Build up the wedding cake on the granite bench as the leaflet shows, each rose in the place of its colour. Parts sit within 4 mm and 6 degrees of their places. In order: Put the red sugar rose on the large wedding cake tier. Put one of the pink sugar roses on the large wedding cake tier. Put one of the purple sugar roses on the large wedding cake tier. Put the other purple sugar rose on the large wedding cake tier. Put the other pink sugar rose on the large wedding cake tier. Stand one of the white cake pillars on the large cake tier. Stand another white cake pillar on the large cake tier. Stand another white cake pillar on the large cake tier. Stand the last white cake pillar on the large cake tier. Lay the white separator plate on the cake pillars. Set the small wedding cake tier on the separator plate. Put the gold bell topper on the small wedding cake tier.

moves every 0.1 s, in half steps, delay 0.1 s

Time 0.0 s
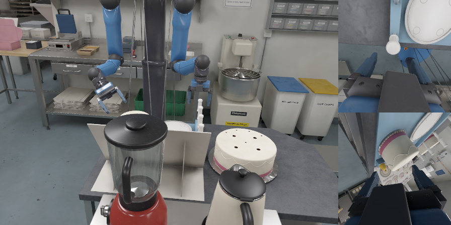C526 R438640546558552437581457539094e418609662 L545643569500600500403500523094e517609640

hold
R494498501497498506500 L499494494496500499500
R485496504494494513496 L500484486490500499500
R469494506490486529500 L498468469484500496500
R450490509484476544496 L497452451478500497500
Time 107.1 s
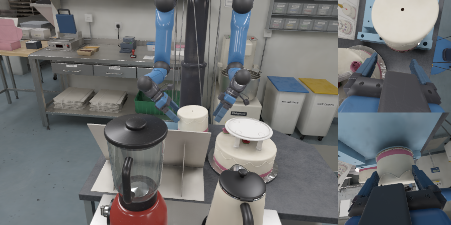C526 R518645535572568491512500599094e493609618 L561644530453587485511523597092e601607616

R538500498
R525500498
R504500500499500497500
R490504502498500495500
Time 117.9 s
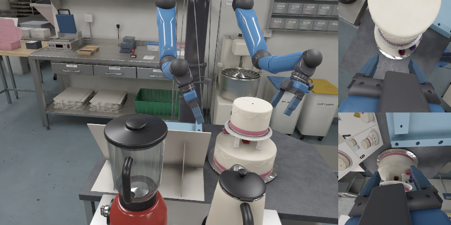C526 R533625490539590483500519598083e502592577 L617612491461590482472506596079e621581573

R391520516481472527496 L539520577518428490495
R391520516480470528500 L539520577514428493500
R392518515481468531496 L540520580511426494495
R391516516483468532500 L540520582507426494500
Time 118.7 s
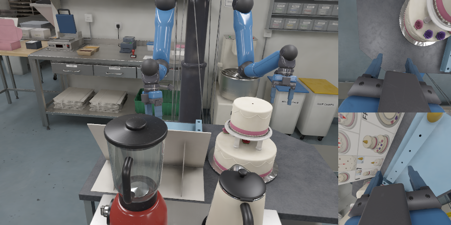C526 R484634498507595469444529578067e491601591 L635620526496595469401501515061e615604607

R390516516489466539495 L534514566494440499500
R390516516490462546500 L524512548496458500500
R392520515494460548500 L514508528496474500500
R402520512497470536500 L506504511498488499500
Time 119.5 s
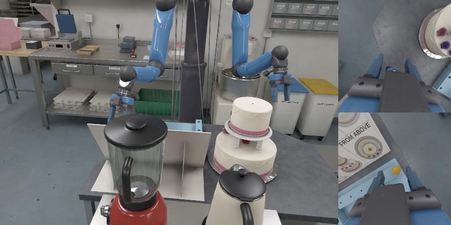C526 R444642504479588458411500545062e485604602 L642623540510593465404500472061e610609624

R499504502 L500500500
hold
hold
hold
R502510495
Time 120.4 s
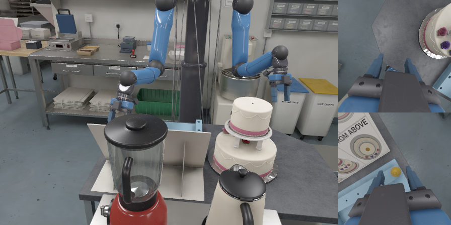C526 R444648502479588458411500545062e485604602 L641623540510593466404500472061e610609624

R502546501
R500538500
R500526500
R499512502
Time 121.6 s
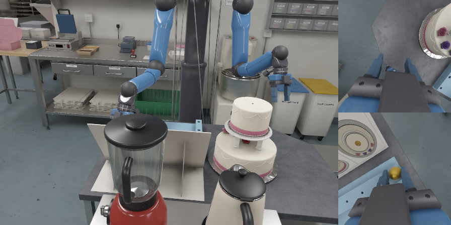C526 R444660502479588458411500545035e485604602 L641623540510593466404500472061e610609624

hold
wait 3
R500486500
R500472500
R500460500
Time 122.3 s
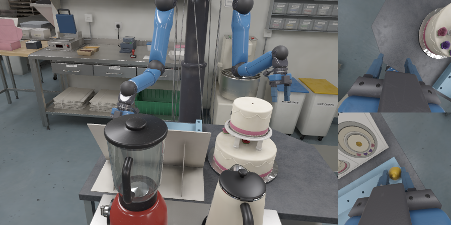C526 R444658502479588458411500545035e485604602 L641623539510593466404500472061e610609624

R502448501500498500500
R504430502503492499500
R507414499504488500500
R515404496504486500500
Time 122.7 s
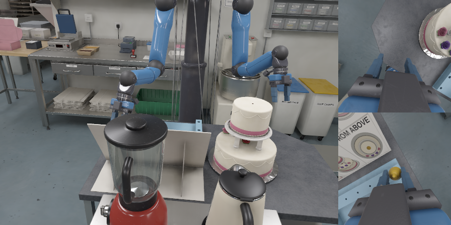C526 R445644502481589458409500541035e485604601 L641623540510593466404500472061e610609623

R524400496503482499500
R534400493503482499500
R545404494504482500500
R557410491504480500500
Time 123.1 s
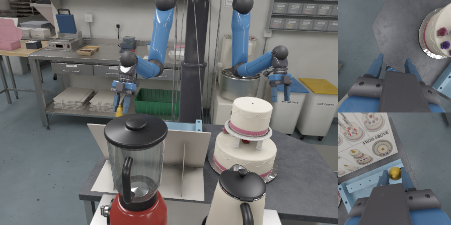C526 R451623501486590458404499530035e484602596 L641623540510593466404500472061e610609623

R567418489503480497500
R576426488503478497500
R583432487503478499500
R591440484501478498500
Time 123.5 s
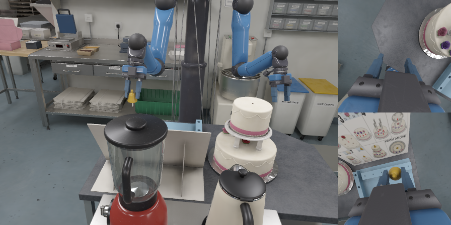C526 R466605499493591458401499514035e485599588 L641623540510593466404500472061e610609624

R595450484501478498500
R598458483498480499500
R599464481494480499500
R602470483494480499500
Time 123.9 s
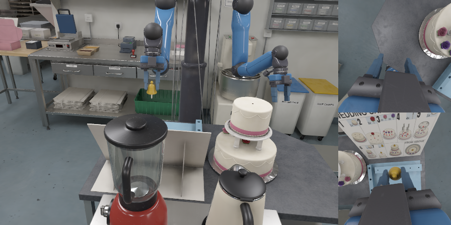C526 R487594495500590457400499498035e491595581 L641623539510593466404500472061e610609624

R603476486495482498500
R603484486499484497500
R604488484503484499500
R604490484504484500500
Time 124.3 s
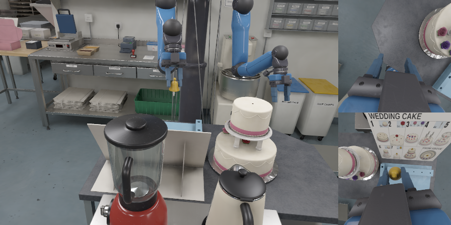C526 R510590492507589456401500485035e500592577 L641623540510593466404500472061e610609624

R603490486504484500500
R605492486503482499500
R606492485498482499500
R604492484496480498500
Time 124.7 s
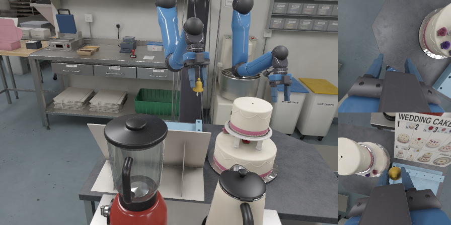C526 R534588488512591459404500472035e510587572 L642623539510593466404500472061e610609624

R603492486496480498500
R604492484496478498500
R604492484495478498500
R604492484495480498500
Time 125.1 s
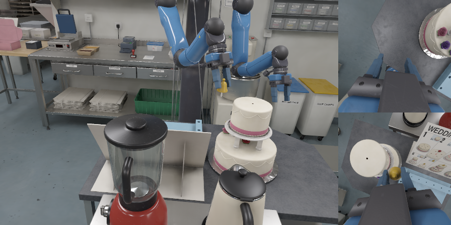C526 R558587484519590460410500457035e520581569 L641623540510593466404500472061e610609624

R604494484496484498500
R597496485
R583500487498496499500
R552508491
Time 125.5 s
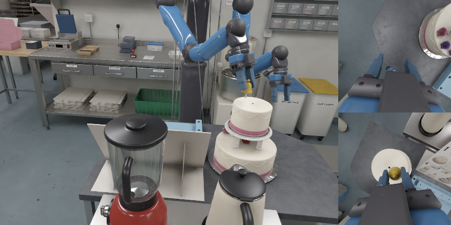C526 R580586481524589460414500448035e531573566 L642623539510593466404500472061e610609624

R521516497
R503512499
R498504499
hold
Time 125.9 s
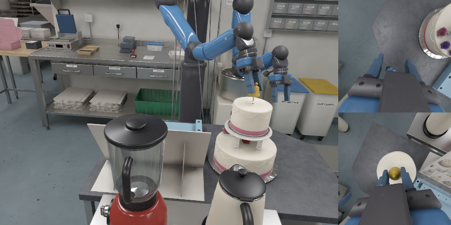C526 R585589480524588460415500448035e534570566 L642623540510593466404500472061e610609624

hold
hold
hold
hold
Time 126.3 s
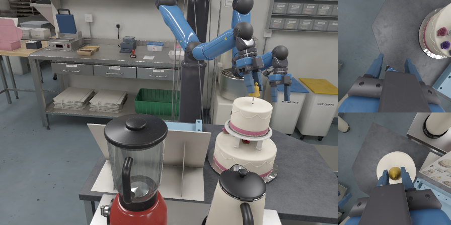C526 R585589480524588460415500448035e534570566 L642623540510593466404500472061e610609624

R500506500
R503512499
R503516499
R502518501
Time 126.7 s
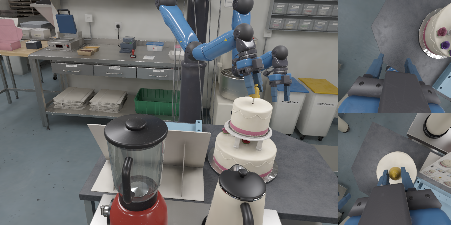C526 R586590480524588460415500448035e534571566 L641623540510593466404500472061e610609624

R500520500
R500522500
R497522501
R497520501500500500525
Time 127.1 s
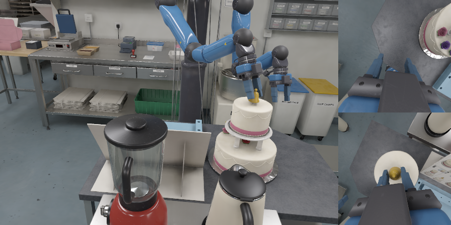C526 R586595480524588460415500448035e534572567 L642623539510593466404500472061e610609624

R500512500
R500504500
hold
hold
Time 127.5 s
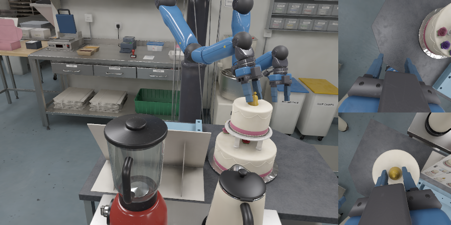C526 R586598480524588460415500448049e533573568 L641623539510593466404500472061e610609624

hold
hold
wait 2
R500488500
R500470500
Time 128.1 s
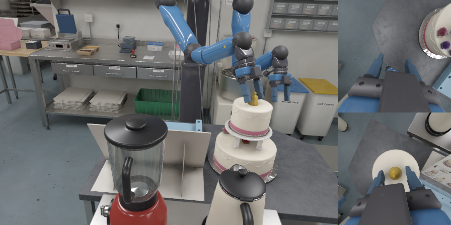C526 R585597480524589460415500448060e533573568 L641623539510593466404500472061e610609624

R500448500
R494434504
R464448516501506498500
R431474530503510499500
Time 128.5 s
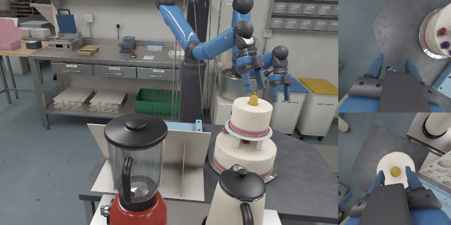C526 R584585480524588460414500448060e534570566 L642623539510593466404500472061e610609624

R411496536506514501500
R403506539506516501500
R402516541505516502500
R404522542505516502500
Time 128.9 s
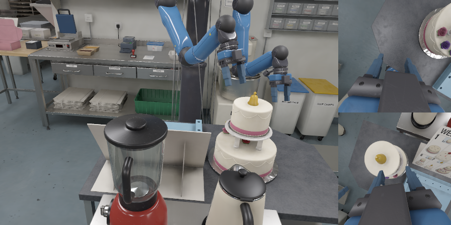C526 R565585489520590460409502458060e526579569 L641623540510593466404500472061e610609623

R407528541504516502500
R407536539502516501500
R410544538504516500500
R414550535504516500500
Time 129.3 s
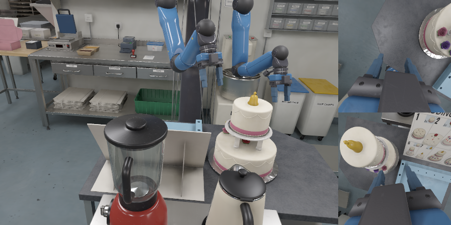C526 R544591497515590460405502469060e516589577 L642623539510593466404500472061e610609623

R421554532504516502500
R435552527505514502500
R456538519505508502500
R475522511502504501500
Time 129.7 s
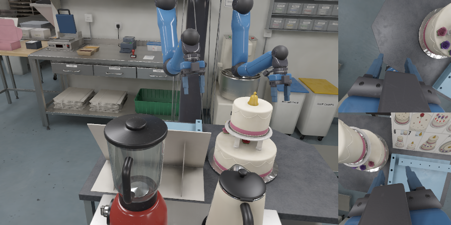C526 R528603504510592462402503480060e508598587 L641623540510593466404500472061e610609623

R490512507
R497504503
hold
hold
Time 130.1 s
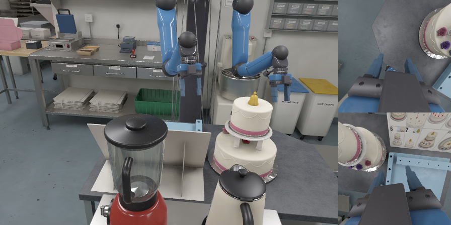C526 R526605505510592462402502481060e506599589 L642623540510593466404500472061e610609624

hold
hold
hold
hold
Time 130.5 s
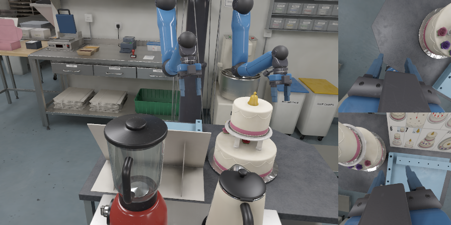C526 R526605505510592462402502481060e506599589 L641623540510593466404500472061e610609624

hold
hold
hold
hold
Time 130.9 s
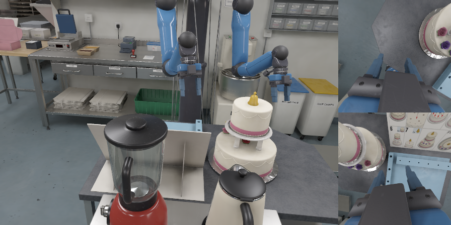C526 R526605505510592462402502481060e506599589 L642623540510593466404500472061e610609624

done
